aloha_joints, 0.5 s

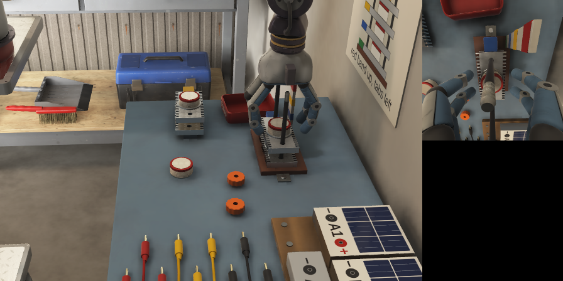R joints 18 50 89 0 41 -18, 830 -190 915, 0 0 -100, 100 0 0, 66, tips 18 -41 146, 18 41 146, -18 41 146, -18 -41 146. Torso joints 500. Camera 630 -1082 1455, 7 84 -54, 100 -7 1
[0.309, 0.865, 1.560, 0.006, 0.715, -0.311, 0.52, 0.018, -0.041, 0.146, 0.018, 0.041, 0.146, -0.018, 0.041, 0.146, -0.018, -0.041, 0.146, 0.500]

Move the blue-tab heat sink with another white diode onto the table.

[0.309, 0.905, 1.559, 0.006, 0.673, -0.312, 0.53, 0.018, -0.041, 0.146, 0.018, 0.041, 0.146, -0.018, 0.041, 0.146, -0.018, -0.041, 0.146, 0.500]
